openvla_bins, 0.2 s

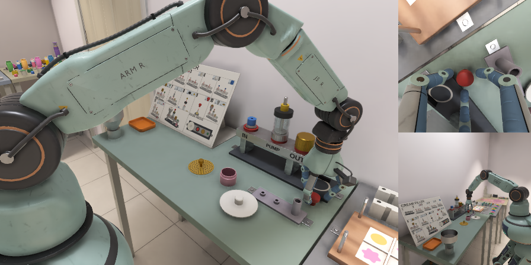R 320 169 701, 1 88 48, -96 -13 26, 49, tips 0 -33 147, 28 16 147, -28 16 147. Base. Camera 519, 0 -88 -48

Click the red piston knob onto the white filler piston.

128 132 130 128 128 128 88 128 128 128 128 128 128 128 128 128 128 128 128
